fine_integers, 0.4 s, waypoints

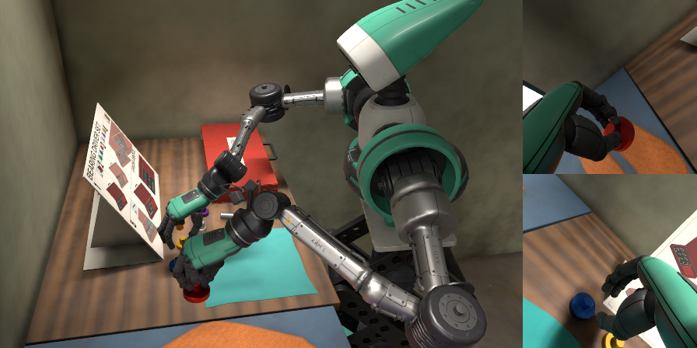R 536 113 70, 16 8 -98, 89 43 18, 28, tips 14 25 124, 24 69 125, 6 69 125, -10 40 60, -22 41 53. L 458 346 166, 17 3 -99, -97 -17 -17, 8, tips 15 -34 124, 23 -56 124, 5 -59 125, -10 -43 56, -22 -42 51. Base. Camera 337 1019 810, 1 -86 -51, -100 -2 3
53619,11305,7018,16169,25733,2377,2843,1430,2543,12397,2357,6862,12520,591,6911,12498,-978,4036,5951,-2184,4057,5344,45819,34601,16568,-23019,19318,-1590,840,1456,-3415,12359,2337,-5576,12431,506,-5933,12495,-1002,-4317,5591,-2178,-4177,5085,0,0,0

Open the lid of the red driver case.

51992,-3040,9372,16666,24800,3106,2580,1530,2655,12397,2357,6707,12520,634,6696,12495,-978,4014,6563,-2086,3955,5838,45799,34533,16642,-23011,19309,-1582,0,1420,-5128,11744,2241,-5166,12274,512,-4648,11848,-995,-4276,5591,-2142,-4176,5083,-3,4,1
